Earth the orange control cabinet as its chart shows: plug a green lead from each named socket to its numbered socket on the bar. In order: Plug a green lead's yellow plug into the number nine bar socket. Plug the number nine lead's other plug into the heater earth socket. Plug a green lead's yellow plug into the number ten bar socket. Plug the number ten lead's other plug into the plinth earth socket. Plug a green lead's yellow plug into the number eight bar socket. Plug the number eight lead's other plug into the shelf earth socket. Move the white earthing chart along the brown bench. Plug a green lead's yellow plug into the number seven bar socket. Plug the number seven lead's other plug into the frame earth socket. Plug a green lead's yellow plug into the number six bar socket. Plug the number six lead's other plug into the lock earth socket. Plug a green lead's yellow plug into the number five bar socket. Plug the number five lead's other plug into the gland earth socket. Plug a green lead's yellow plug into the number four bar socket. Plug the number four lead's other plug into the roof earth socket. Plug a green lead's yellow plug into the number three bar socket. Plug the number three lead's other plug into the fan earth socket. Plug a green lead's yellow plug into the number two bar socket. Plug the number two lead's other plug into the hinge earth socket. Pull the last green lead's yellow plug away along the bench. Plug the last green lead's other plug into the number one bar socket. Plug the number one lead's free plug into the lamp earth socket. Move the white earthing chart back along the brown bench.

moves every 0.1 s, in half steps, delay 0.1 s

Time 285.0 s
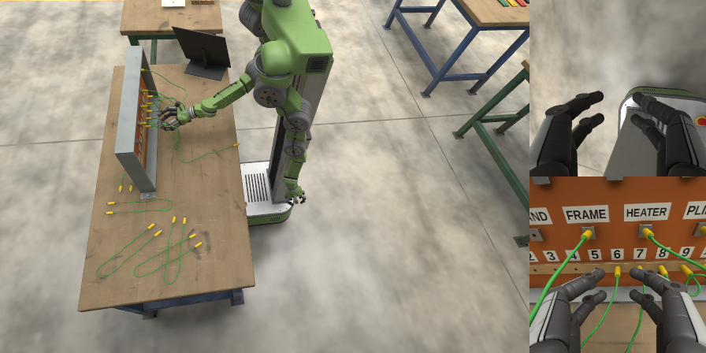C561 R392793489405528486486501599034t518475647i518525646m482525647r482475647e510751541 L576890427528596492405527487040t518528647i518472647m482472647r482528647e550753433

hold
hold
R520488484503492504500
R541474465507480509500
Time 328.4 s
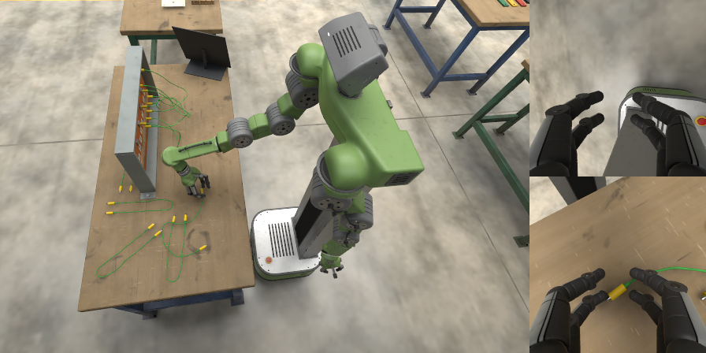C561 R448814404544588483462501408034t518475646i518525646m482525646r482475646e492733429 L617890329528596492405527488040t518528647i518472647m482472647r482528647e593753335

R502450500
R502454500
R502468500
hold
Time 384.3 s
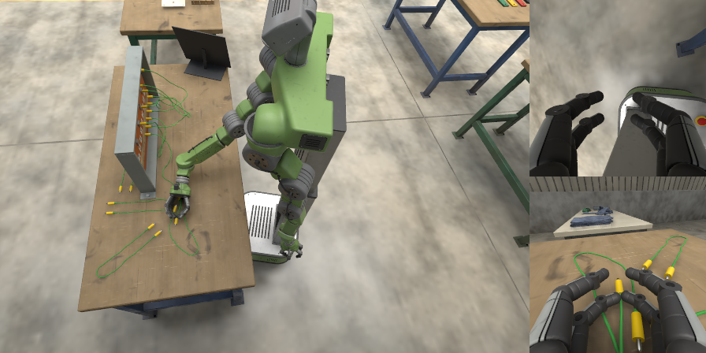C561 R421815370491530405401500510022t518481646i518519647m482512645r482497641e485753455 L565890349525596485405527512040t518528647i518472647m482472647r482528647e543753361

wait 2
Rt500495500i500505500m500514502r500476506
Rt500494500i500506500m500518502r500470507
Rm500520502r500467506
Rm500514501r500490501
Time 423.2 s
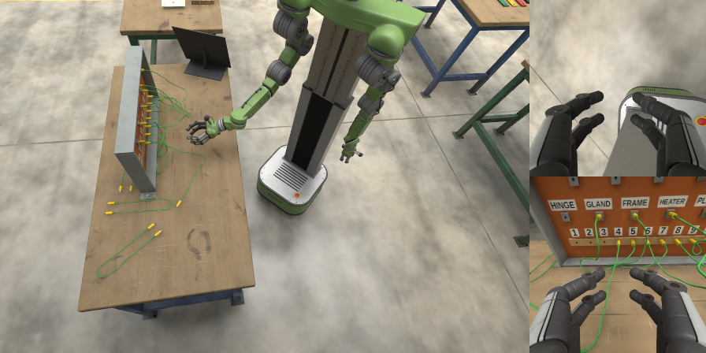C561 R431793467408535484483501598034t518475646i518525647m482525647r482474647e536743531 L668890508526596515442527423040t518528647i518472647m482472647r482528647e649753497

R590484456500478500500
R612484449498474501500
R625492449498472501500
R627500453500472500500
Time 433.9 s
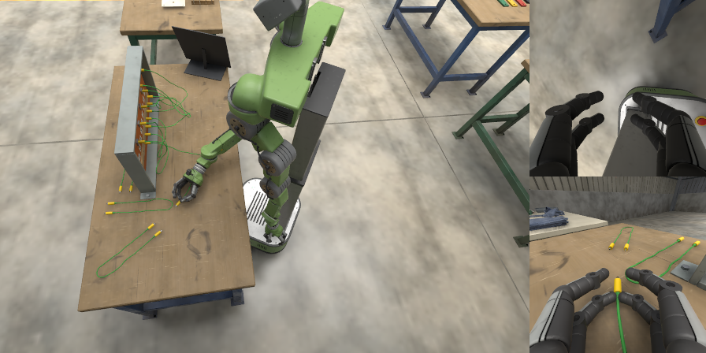C561 R422815393450531419415500553022t518481647i518519646m482508642r482491643e511760481 L543890367521596479411527537040t518528647i518472647m482472647r482528647e527753383

R501464502
R500454500
R500456500
R501464502
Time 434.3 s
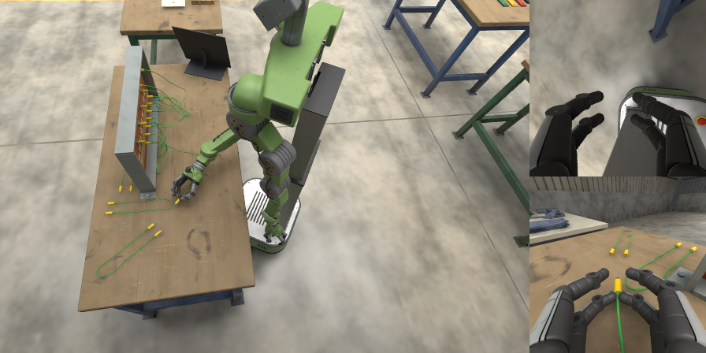C561 R422808392450531419415500553022t518481647i518519646m482508642r482491643e513757482 L543890367521596479411527537040t518528647i518472647m482472647r482528647e527753383

R501480502
hold
hold
hold
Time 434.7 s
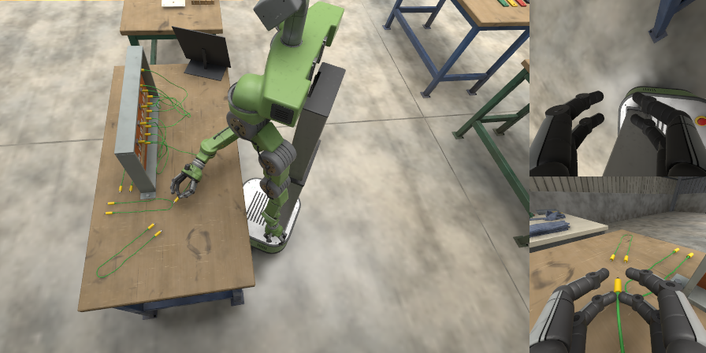C561 R422805392450531419415500553022t518481647i518519646m482508642r482491643e513756482 L543890367521596479411527537040t518528647i518472647m482472647r482528647e527753383

R501498502 B500499501
B499492508
B498478521
B497463535
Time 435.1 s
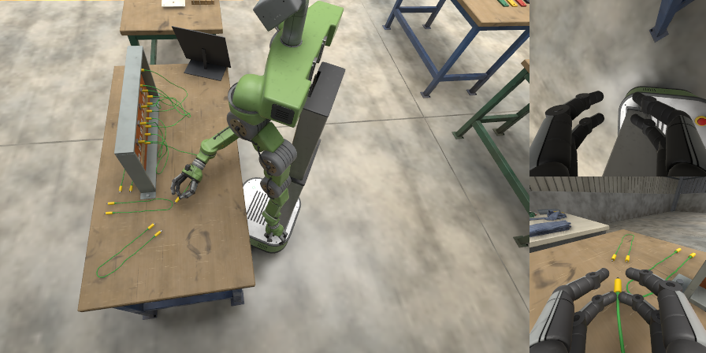C561 R425805392452532418414500551022t518481647i518519646m482508642r482491643e514756485 L547890370522596480410527534040t518528647i518472647m482472647r482528647e531753386

B496451546
B495444552
B496443553
B496448549
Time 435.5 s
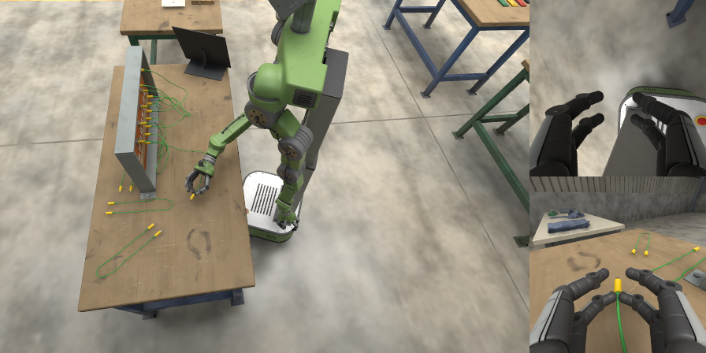C561 R445804399464531412407500538022t518481647i518519646m482508642r482491643e519757502 L568889394524596483406527520040t518528647i518472647m482472647r482528647e549753407

B497458540
B498472527
B499487513
hold
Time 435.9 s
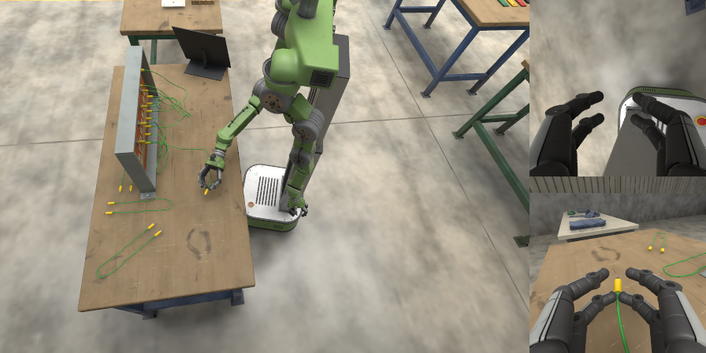C561 R454804403472531409404500529022t518481647i518519646m482508642r482491643e519756512 L578889409525596485405527512040t518528647i518472647m482472647r482528647e558753419

hold
hold
hold
hold
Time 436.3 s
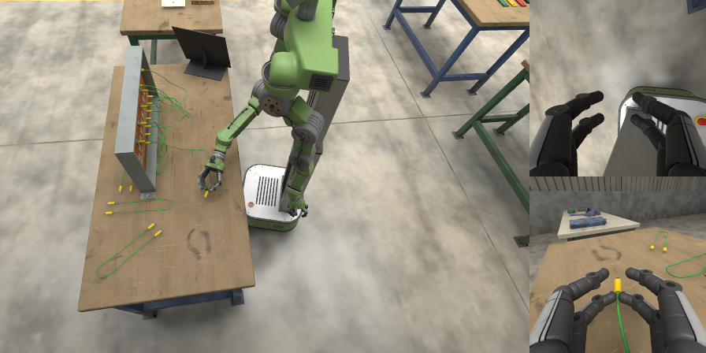C561 R454805400472531409404500529022t518481647i518519646m482508642r482491643e519756511 L578890407525596485405527513040t518528647i518472647m482472647r482528647e558753419

hold
hold
hold
hold
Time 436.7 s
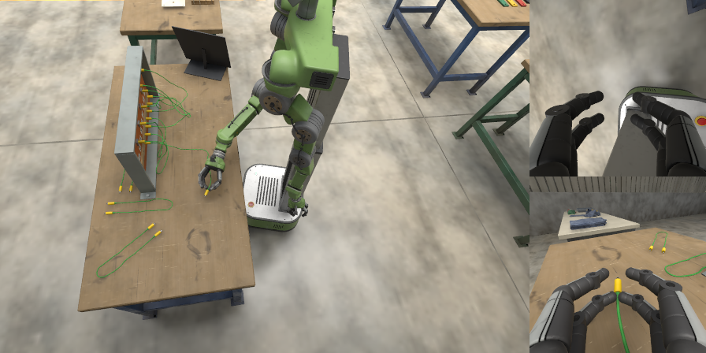C561 R454804402472531409404500529022t518481647i518519646m482508642r482491643e519756512 L578890408525596485405527513040t518528647i518472647m482472647r482528647e558753419

hold
hold
hold
R485490524492512501500
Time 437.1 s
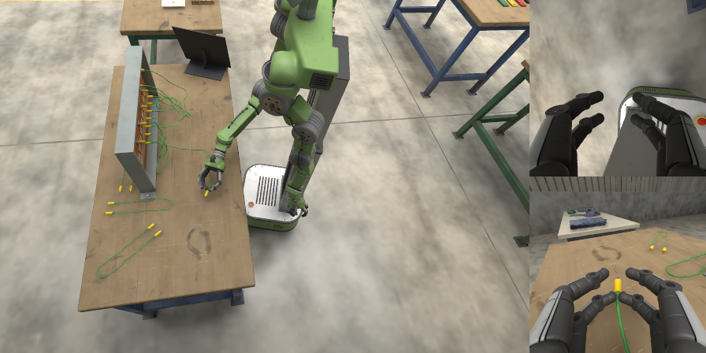C561 R454805401472531409404500529022t518481647i518519646m482508642r482491643e519756512 L578890408525596485405527513040t518528647i518472647m482472647r482528647e558753419

R468478545484524502500
R453466567480534505500
R438450579479540507500
R433440584479542509500
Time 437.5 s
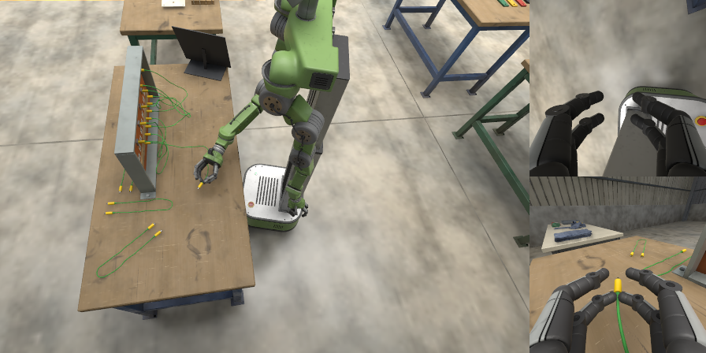C561 R442796416448517416415503553022t518481647i518519646m482508642r482491643e525761520 L578890408525596485405527513040t518528647i518472647m482472647r482528647e558753419

R432430580481542509500
R431422574485540508500
R435414569487536508500
R436408567487534510500
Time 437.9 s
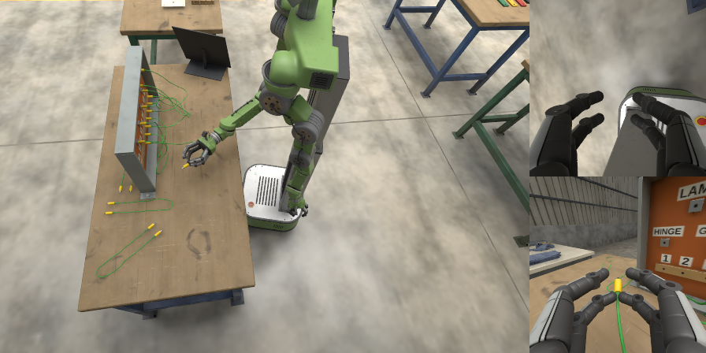C561 R429781430429507430430505571022t518481647i518519646m482508642r482491643e529763525 L578890408525596485405527513040t518528647i518472647m482472647r482528647e558753419

R440404565489532510500
R440402565493532507500
R442404566495532507500
R446410576499532504500e496460501
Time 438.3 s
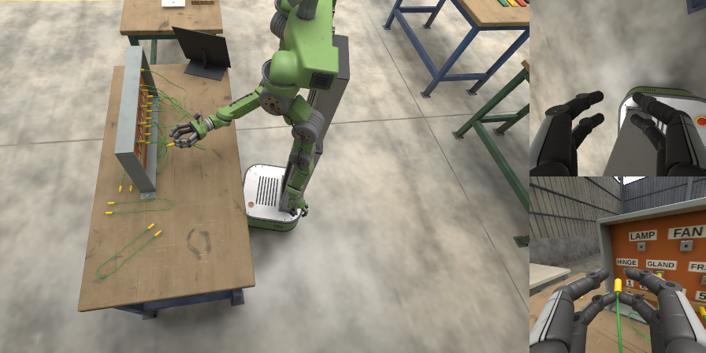C561 R416762444415499447447506585022t518481647i518519646m482508642r482491643e529756525 L578890408525596485405527513040t518528647i518472647m482472647r482528647e558753419

R449420586500532500500e498480502 Le500500500
R455438599503532494500
R461462610508532487500
R466482618511530480500
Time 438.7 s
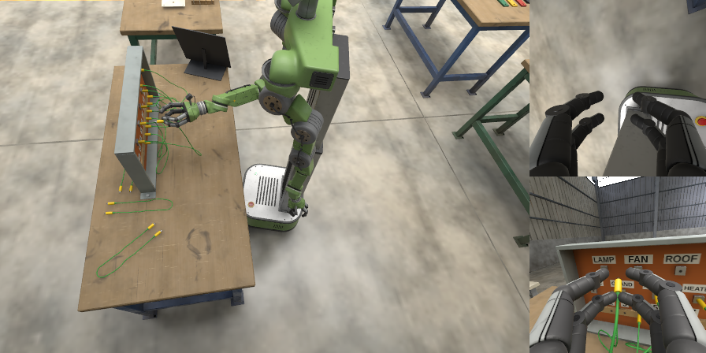C561 R405749468405506470470505595022t518481647i518519646m482508642r482491643e530749527 L578890408525596485405527513040t518528647i518472647m482472647r482528647e558753419

R466502620515528474500
R453518603514522472500
R440524581511516474500
R438518547506510483500e452486486
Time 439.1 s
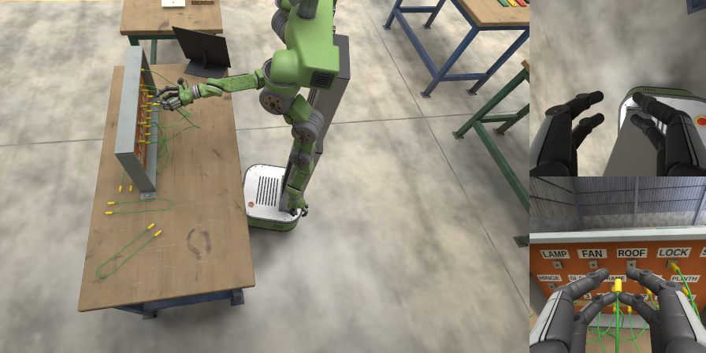C561 R397752486404524483483501599022t518481647i518519646m482508642r482491643e527738528 L578890408525596485405527513040t518528647i518472647m482472647r482528647e558753419

R446506519503504492500e456498486
R468500504
hold
hold
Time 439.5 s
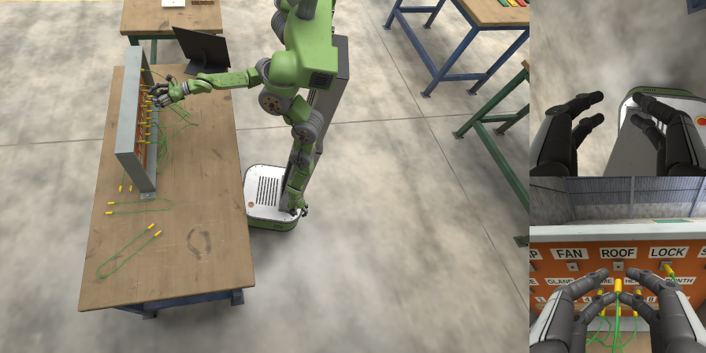C561 R389753489405528485485500599022t518481647i518519646m482508642r482491643e521738526 L578890408525596485405527513040t518528647i518472647m482472647r482528647e558753419

hold
hold
hold
R486506500501498504500
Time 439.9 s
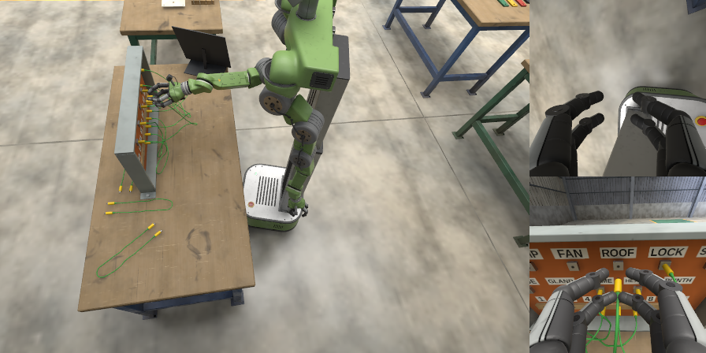C561 R390753489405528485485500599022t518481647i518519646m482508642r482491643e521738526 L578890408525596485405527513040t518528647i518472647m482472647r482528647e558753419

R474508500499498508500
R466504499499498506500
R465500497
R471500498
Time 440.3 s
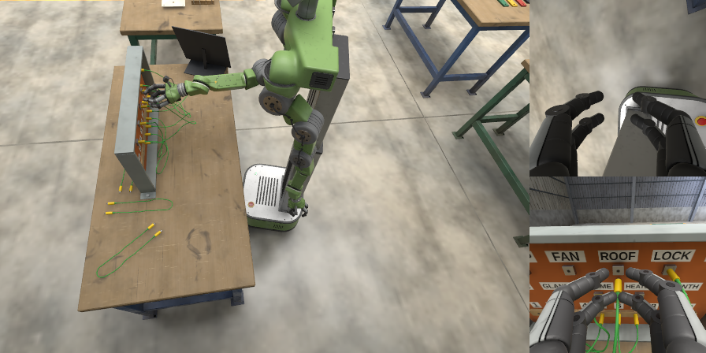C561 R383754488404524484483500599022t518481647i518519646m482508642r482491643e515739524 L578890408525596485405527513040t518528647i518472647m482472647r482528647e558753419

R478500499
R484500498
R488498500
R494498501
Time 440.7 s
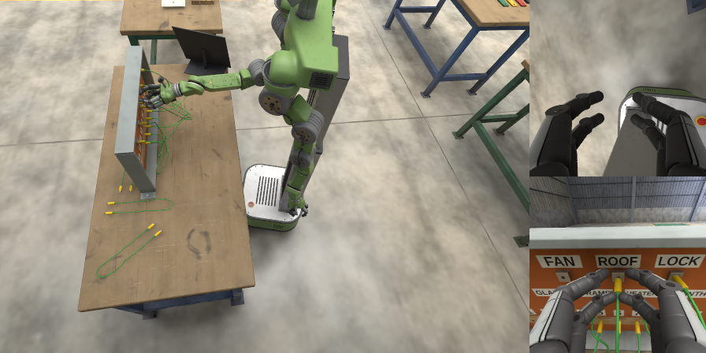C561 R379754487404524484483500599022t518481647i518519646m482508642r482491643e512738523 L578890408525596485405527513040t518528647i518472647m482472647r482528647e558753419

hold
hold
hold
hold
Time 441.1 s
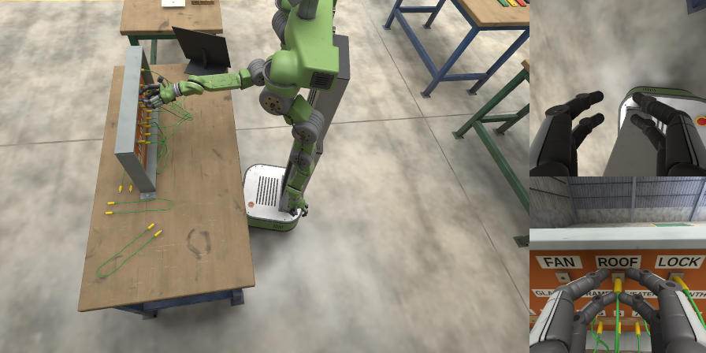C561 R379754487404524484483500599022t518481647i518519646m482508642r482491643e511738523 L578890408525596485405527513040t518528647i518472647m482472647r482528647e558753419

R490500499
R484500500
R480498499
R475498497
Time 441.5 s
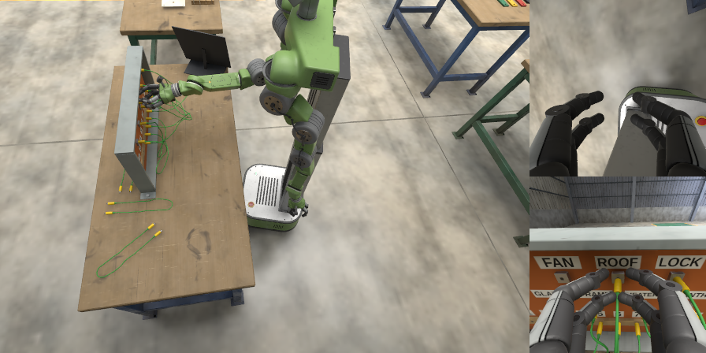C561 R378754487404525484483500599022t518481647i518519646m482506640r482490643e510738523 L578890408525596485405527513040t518528647i518472647m482472647r482528647e558753419

R475500497m500488495
R478500499
R488502500m500487494
R496502503
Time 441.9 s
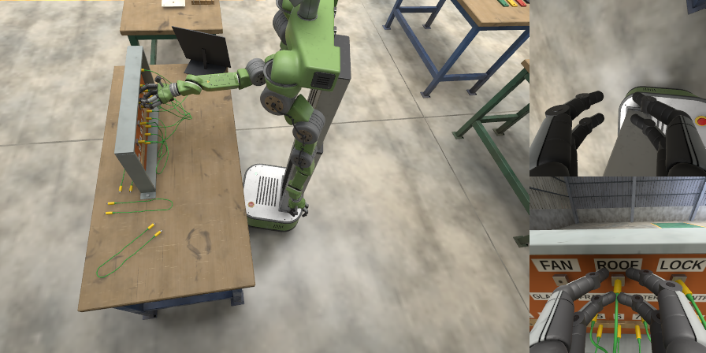C561 R377754487404525484483500599022t518481647i518519646m482506640r482490643e509737522 L578890408525596485405527513040t518528647i518472647m482472647r482528647e558753419

R504502501
R508502503
hold
R506500503
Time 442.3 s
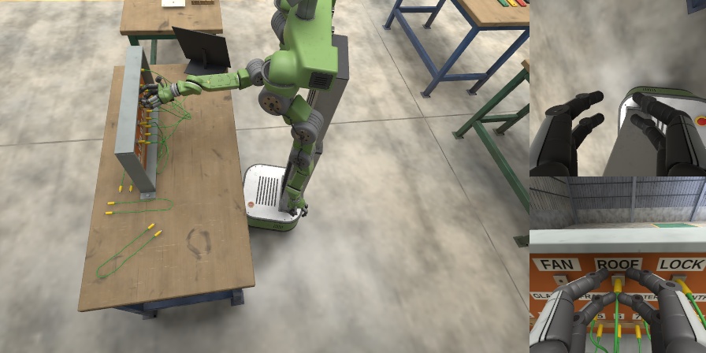C561 R377754487404524484483500599022t518481647i518519646m482507641r482490643e510738523 L577890408526596485405527513040t518528647i518472647m482472647r482528647e558753419

hold
hold
hold
R504500501t500498500i500502500m500517506r500487503
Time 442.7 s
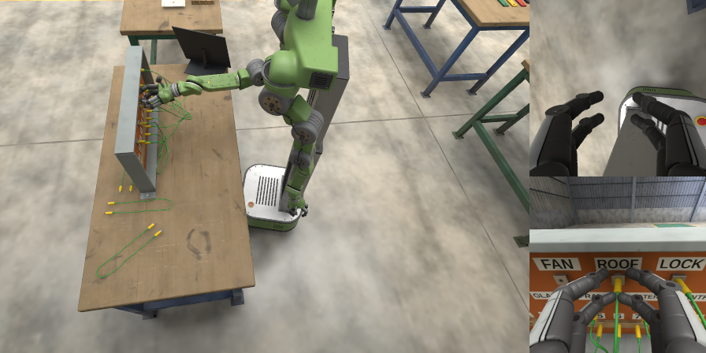C561 R377754487404524484483500599022t518481647i518519646m482507641r482490644e510738523 L578890408525596485405527513040t518528647i518472647m482472647r482528647e558753419

Rt500494499i500506500m500524506r500481503
R506498503t500495500m500526506r500478503
R512494502m500510502r500491501
R525494505t500499500m500499500r500499500
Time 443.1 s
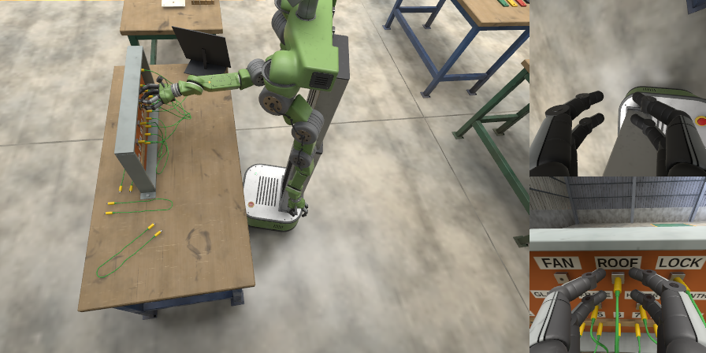C561 R379754487404524484483500599033t518475647i518524647m482530648r482471647e512738523 L578890408525596485405527513040t518528647i518472647m482472647r482528647e558753419

R539492507m500495499r500503500
R548486510r500503500
R550486509
R539488507
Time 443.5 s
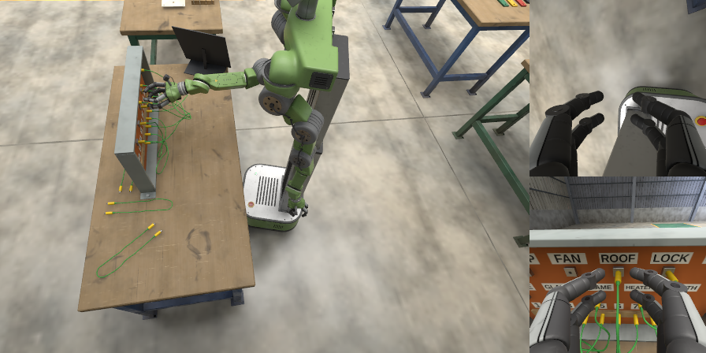C561 R388752489404524484483500599034t518475646i518525647m482526647r482475647e520738526 L578890408525596485405527513040t518528647i518472647m482472647r482528647e558753419

R527492504
R512494502
hold
hold
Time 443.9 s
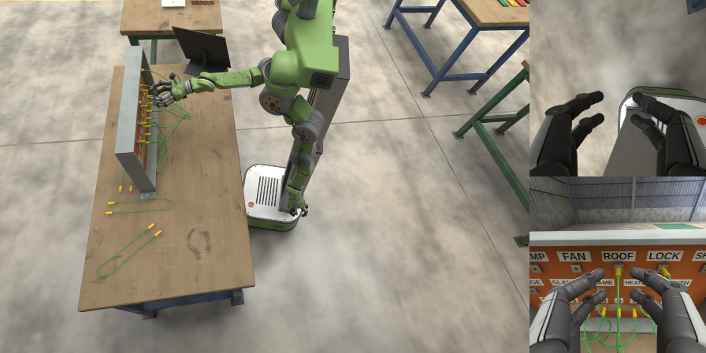C561 R392750489404524484483500599034t518475646i518525647m482526647r482475647e524738527 L578890408525596485405527513040t518528647i518472647m482472647r482528647e558753419

hold
R531500502498498502500t500502500i500497500m500497500r500503500
R558500498499498504500t500505500i500495500m500495500r500505500
R571506484499504504500m500495500r500505500
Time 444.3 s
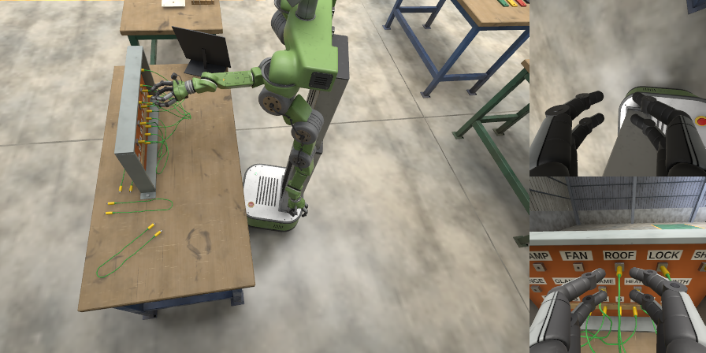C561 R398751489404523483482500598029t518477646i518523647m482523647r482477647e529739529 L578890408525596485405527513040t518528647i518472647m482472647r482528647e558753419

R566518469498512502500t500505500i500495500m500495500r500505500
R564554465499522496500t500505500i500495500m500495500r500505500
R560586470501530490500t500505500i500495500m500495500r500505500
R553600475501532490500t500505500i500495500m500495500r500505500
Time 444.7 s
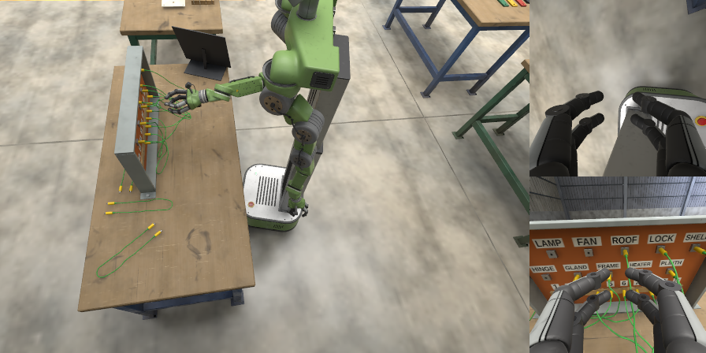C561 R412761483403526496496500600017t518484646i518517647m482517647r482483647e534746530 L578890408525596485405527513040t518528647i518472647m482472647r482528647e558753419

R545596478501528490500t500505500i500495500m500495500r500505500
R534576483499520492500t500505500i500495500m500495500r500505500
R522554487499514496500t500505500i500495500m500495500r500505500
R511528494500508498500t500505500i500495500m500495500r500505500
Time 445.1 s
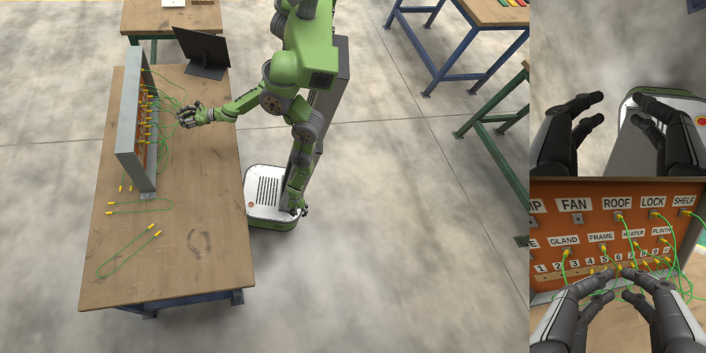C561 R420778479405530512513500599003t518491646i518510647m482511647r482490647e532750527 L578890408525596485405527513040t518528647i518472647m482472647r482528647e558753419

R504508499t500505500i500495500m500495500r500505500
Rt500504500i500495500m500495500r500505500
Rt500503499i500494498m500494498r500506498
Rt500514493i500479489m500480489r500520489
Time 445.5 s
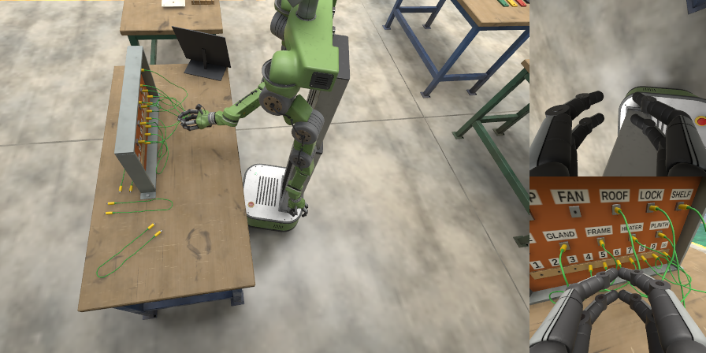C561 R420779479406531513514500599000t518494647i518507647m482507647r482494647e532750526 L578890408525596485405527513040t518528647i518472647m482472647r482528647e558753419

Rt500509496i500486494m500487494r500513494 B499506506
Rt500504499i500495498m500495498r500505498 B497518516
Rt500503498m500496498r500504498e498510498 B495531527
Rt500503498i500495498 B493541536
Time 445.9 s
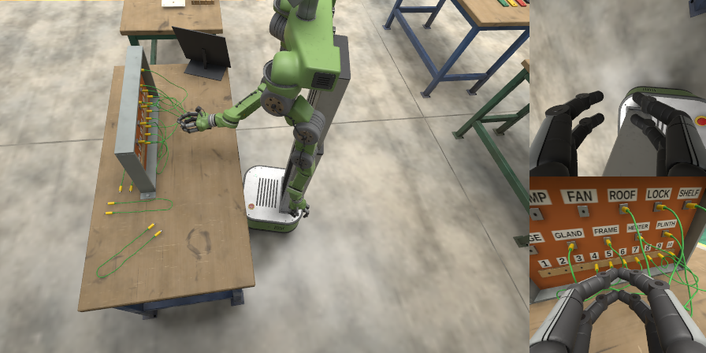C561 R420779469405531508509501600000t518495647i518507647m482506646r482494646e530751518 L581889403526595485404527508040t518528647i518472647m482472647r482528647e561753412

R501500484t500503498i500495498 B492549543
B491553546
B491553546
Rm500496498 B491549544
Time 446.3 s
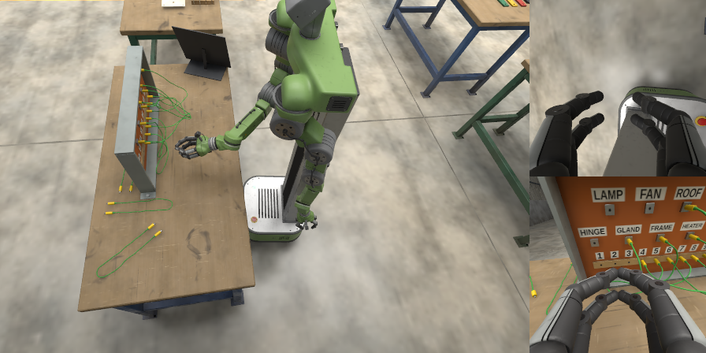C561 R424779427405531496496500600000t518494646i518507647m482506646r482494646e527751493 L592890384528596490404527496040t518528647i518472647m482472647r482528647e571753392

Rt500503498r500504498 B492543539
Ri500496497 B494533530
B496522519
Rt500503499i500496498 B499509509
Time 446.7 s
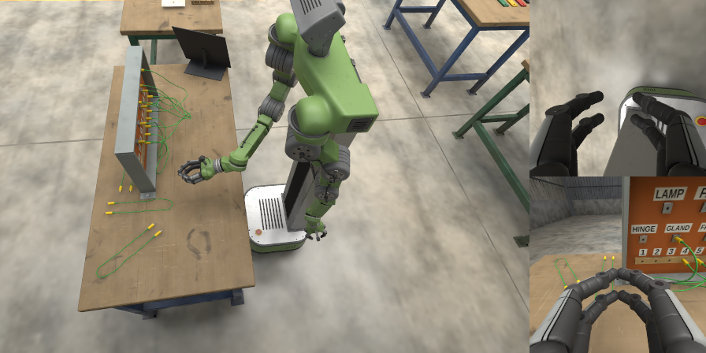C561 R431779400406531488487500599000t518494646i518507646m482507646r482494646e527751477 L602890374528596493405527487040t518528647i518472647m482472647r482528647e580753380

hold
hold
Rt500502499
hold
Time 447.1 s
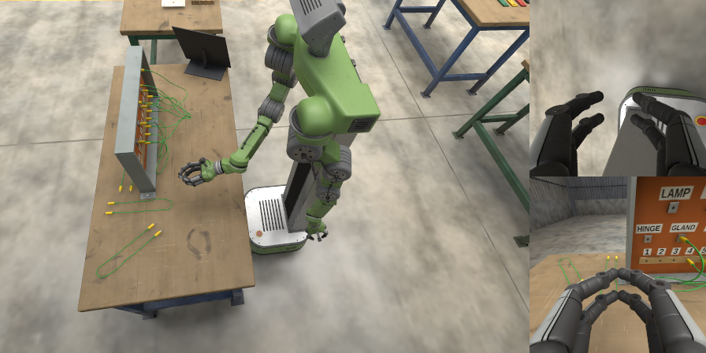C561 R430779402406531487487501599000t518494646i518507646m482507646r482494646e526751476 L602889375528596492405527486040t518528647i518472647m482472647r482528647e580753380

hold
hold
hold
hold
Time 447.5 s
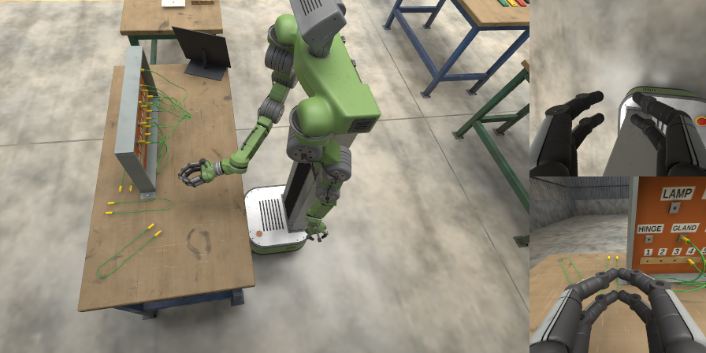C561 R431779400406531487487500599000t518494646i518507646m482507646r482494646e526751476 L602890374528596493405527487040t518528647i518472647m482472647r482528647e580753379

hold
Ri500496499m500497499
R486508496501500494500r500503499
R466524485502500482500m500497498r500503498
